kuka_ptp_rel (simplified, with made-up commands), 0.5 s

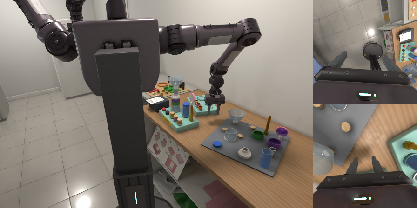R joints 54 99 -100 105 -45 -6 -76, 248 -506 77, 0 0 -100, 17 98 0, 42. L joints -29 147 44 94 -84 46 132, 483 251 506, 0 0 -100, 0 -100 0, 110. Torso joints 893. Base. Camera -729 -56 662, 89 -9 -44, -12 -99 -5

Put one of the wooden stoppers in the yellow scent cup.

R: PTP_REL {A1 -2.69, A2 5.73, A3 -12.59, A4 -1.27, A5 15.01, A6 2.65, A7 -8.07}
L: PTP_REL {A1 -0.36, A2 -0.15, A3 0.01, A4 0.19, A5 0.40, A6 -0.33, A7 0.35}
SET_torso({t1 3.0})
